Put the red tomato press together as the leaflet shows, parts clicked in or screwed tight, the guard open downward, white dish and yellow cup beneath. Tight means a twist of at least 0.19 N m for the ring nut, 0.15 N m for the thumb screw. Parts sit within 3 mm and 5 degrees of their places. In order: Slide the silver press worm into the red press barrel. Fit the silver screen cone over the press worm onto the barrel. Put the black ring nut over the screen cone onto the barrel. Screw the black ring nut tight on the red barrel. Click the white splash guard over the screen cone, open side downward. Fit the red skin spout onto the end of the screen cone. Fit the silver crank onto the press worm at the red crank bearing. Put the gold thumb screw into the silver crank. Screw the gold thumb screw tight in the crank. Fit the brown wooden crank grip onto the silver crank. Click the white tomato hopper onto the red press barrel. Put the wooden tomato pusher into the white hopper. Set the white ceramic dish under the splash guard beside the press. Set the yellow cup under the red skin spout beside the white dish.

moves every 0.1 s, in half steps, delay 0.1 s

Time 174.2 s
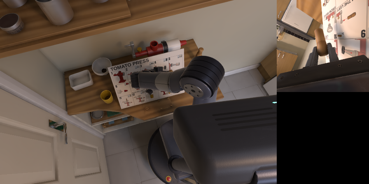C566 R533691363576549544435562544028e539602304

R403430525471462467500
R399432525471462467500
R400436523473464469500
R395440525471464469500
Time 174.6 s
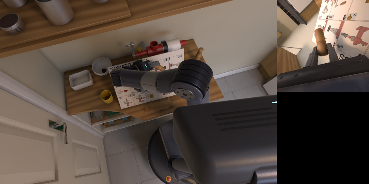C566 R511676368572542555444582510028e533605304

R393450526469466469500
R391464532469466469500
R388478540466466471500
R390496544464466473500
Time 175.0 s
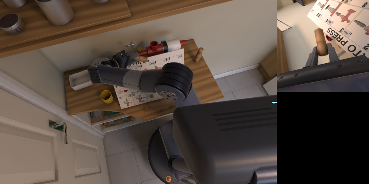C566 R490667373567540562463591481028e521610305

R391512548462466474500
R397528555462464478500
R408544562460464478500
R437558571464468473500
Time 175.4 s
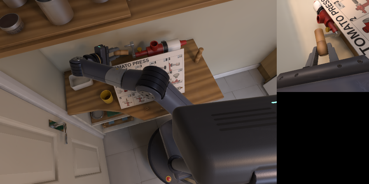C566 R465669383559547566490585449028e506623312

R461564575469472469500
R483542551482482480500
hold
hold
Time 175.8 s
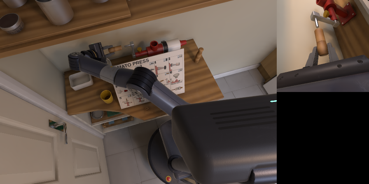C566 R454681397556550565517571431028e496638320

hold
R504500500500500500500
hold
R510500503
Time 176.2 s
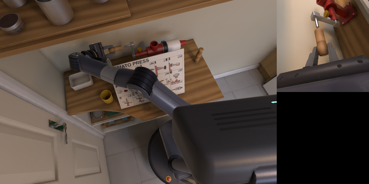C566 R455681397556550566517571431028e497637320

R522500506
R533498509500502498500
R545498510
R545498510500500500500
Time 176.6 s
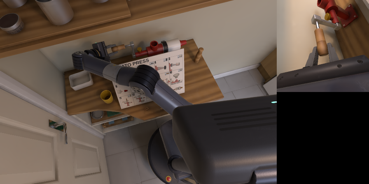C566 R460681399557550566517571431028e499635321

R539498508
R530500505
R524500504
R520498504
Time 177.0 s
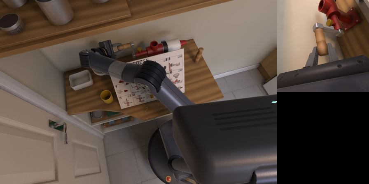C566 R466681401556550566517571432028e504629321

hold
hold
R506498499
R496498496
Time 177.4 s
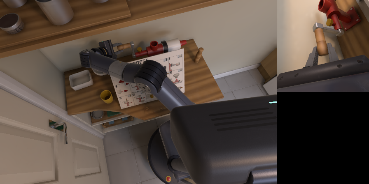C566 R466681401555550566517571432028e505628321

R496498496
hold
R498498496
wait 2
R500498496
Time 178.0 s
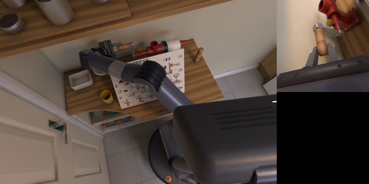C566 R466681401557550566517571431028e504629321

R504498498500500500518
hold
hold
hold
R501494494
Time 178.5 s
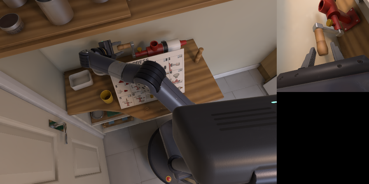C566 R466681400557550566517571431046e504629321

R484480476
R468468459
R477478468
R495492489
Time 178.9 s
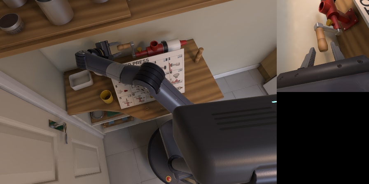C566 R462677396557550566517571431046e502630319

R504498500
hold
hold
hold
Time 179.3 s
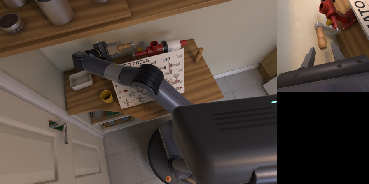C566 R462677395557550566517571431046e502630318

R504498498
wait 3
R468512501482482494484
R433528504465466489500
R428542501461460486500
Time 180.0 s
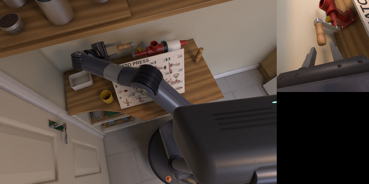C566 R457679395552554566526563427037e501631318

R436552496463458485500
R445562487464458481500
R456572480466458479500
R466582473466458479500
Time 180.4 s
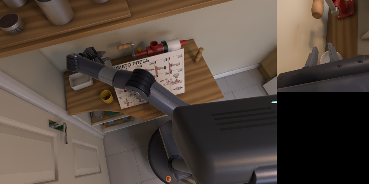C566 R443691393541566563556536425030e495640320

R475588468466456477500
R479590464468456477500
R483584464470460479500
R492552477481476488500
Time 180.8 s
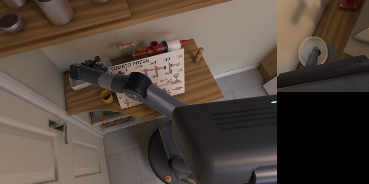C566 R437711386534575557582506443030e492644319

R499516492
R502498498500498502500
hold
hold
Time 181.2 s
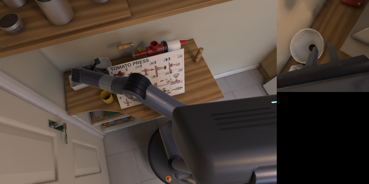C566 R436716384532577556586501449030e491645319

R514522519
R527546537500502500500
R527550539
R520536528
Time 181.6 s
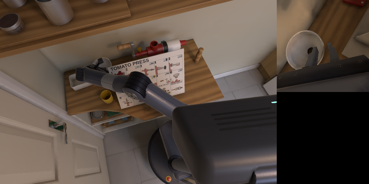C566 R439722390533577555586500449030e491647321

R511518513500500500500
hold
hold
R502498498500500500470
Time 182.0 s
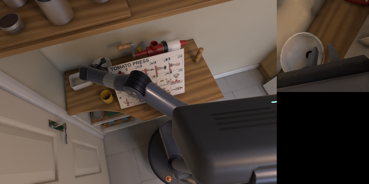C566 R440726392533577555586500449030e491649324

hold
hold
hold
hold
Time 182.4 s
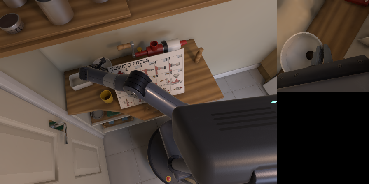C566 R440726392533577555586500449005e491649324

hold
R502494498
R502476498
R502460500
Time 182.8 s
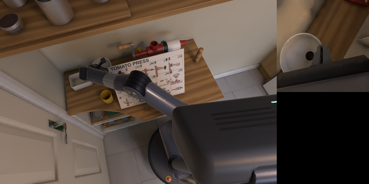C566 R440726392533577555586500449004e491649324

R502468500
hold
hold
R502498498
R502488498
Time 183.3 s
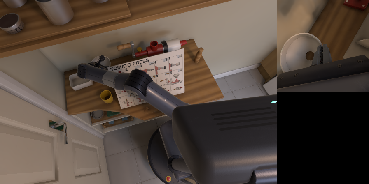C566 R440721393533577555586500449004e492647323

R500444498504504504500
R500398500507506507500
R508376501511508509500
R516376503511508509500
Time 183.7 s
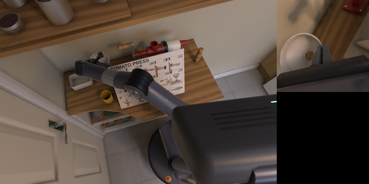C566 R440709393532576556585503447004e494642322

R532376505513508507500
R547384508516508505500
R567392514518510504500
R581402517518510502500
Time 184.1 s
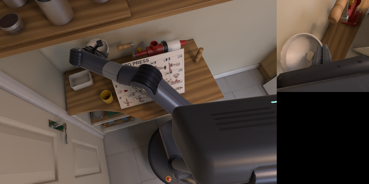C566 R445686394531573561581513443004e502630319

R597418519518514500500
R608436522516516497500
R616454523512520497500
R621472521508522497500
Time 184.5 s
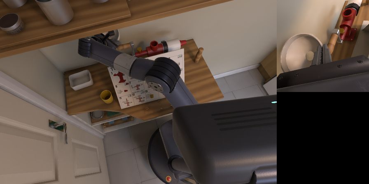C566 R466665399538564567575522437004e516617316

R625488517502524496500
R628500510494524497500
R627512497482524498500
R626522485472522499500
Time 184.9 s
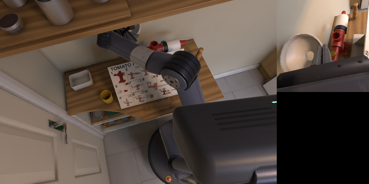C566 R493662403550562561563521426004e529609315

R621528475465520505500
R613526470463518509500
R568516478475512508500
R523504490
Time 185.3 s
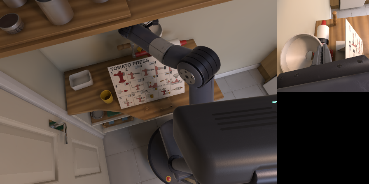C566 R520667399556575536551503414004e541605315

hold
R500498500
hold
hold
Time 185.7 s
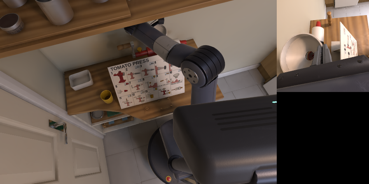C566 R523668398556577531549500413004e542604315

R502510500
R502520500
R502524500
R500522500
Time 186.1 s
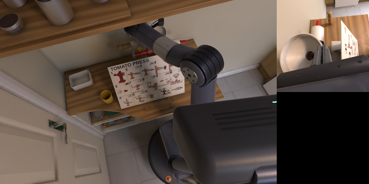C566 R523671398556577531549500413004e541605315

R500518500
R502514500
R502508498
hold
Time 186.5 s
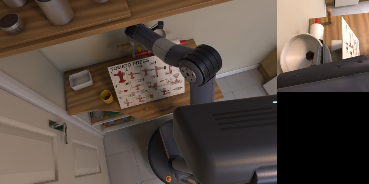C566 R522675398556577531549500413004e541605316

hold
hold
R502476500498500500522
R500456504
R490464521
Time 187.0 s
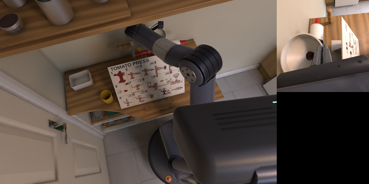C566 R522675398556577531549500413005e541605316

R480482544
R473500558
R473512556
R482526539
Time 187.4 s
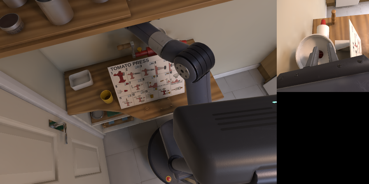C566 R518669406556577531549499413026e537609322

R492536519502500500534
R499540506
R502540500
R502534498
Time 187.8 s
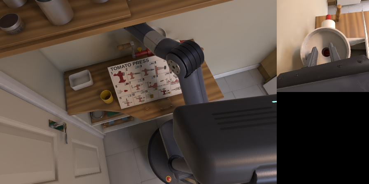C566 R515676412556577531549499413037e532614328

R502526498
R504522498
R504524498
R504532498
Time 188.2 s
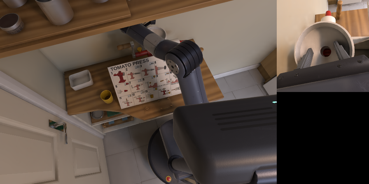C566 R515681412556577532549501413060e532614329

R506538501
R506538501
hold
hold
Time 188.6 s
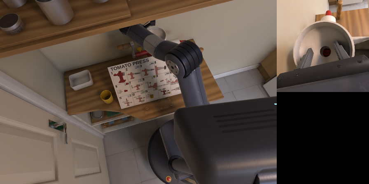C566 R515682412556576533549502413060e531614329

R506512501
R504488500
R504464498
R504444498
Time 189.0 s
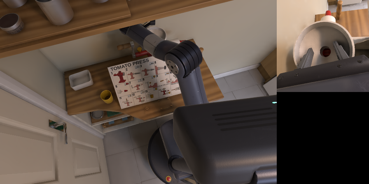C566 R515682412556576532549500413058e532614329

R502440498
R500446498
R500468498
R502490498
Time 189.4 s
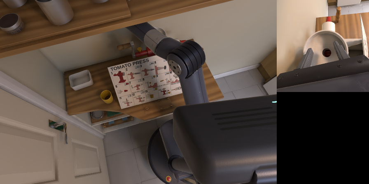C566 R515670412556577531549500413060e533613327

hold
hold
R547484514503518486496
R592476528506534476500
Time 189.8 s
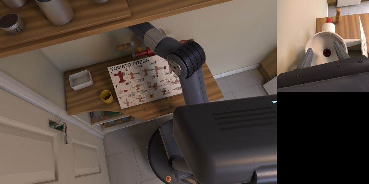C566 R515669412556577531549500413060e533613327

R610496530497538490500
R608522522487534513500
R601542515479528530500
R590552506478522542500
